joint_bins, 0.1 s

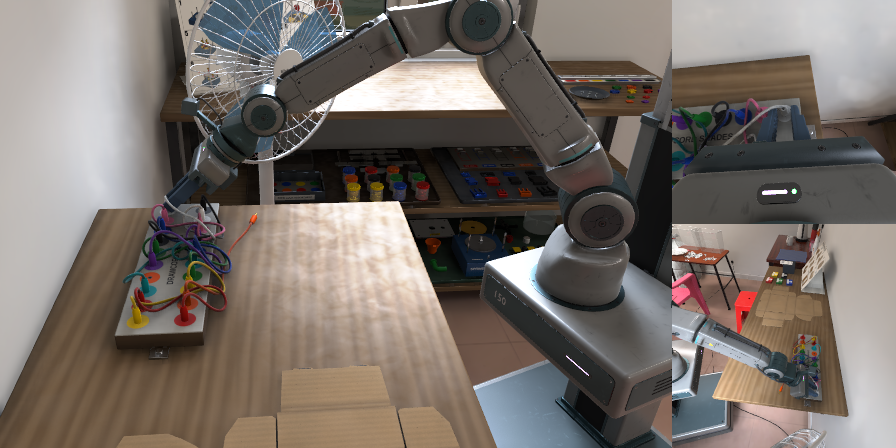R joints 37 34 14 88 -6 14 -4, 707 -312 46, 67 -24 -70, -34 -94 0, 19. Torso joints 303. Camera 869 646 545, -38 -78 -50, -90 43 2

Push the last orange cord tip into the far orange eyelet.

129 125 129 129 128 129 128 43 128
